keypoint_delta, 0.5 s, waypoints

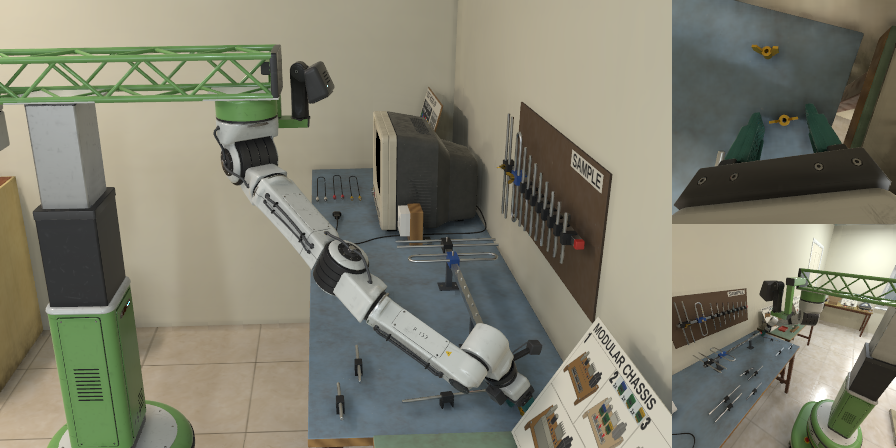R 387 958 1363, 47 84 28, 51 0 -86, 56. Base. Camera 978, -1 36 93, 100 2 0

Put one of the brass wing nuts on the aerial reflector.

R500500500515500473483500526 B500500500
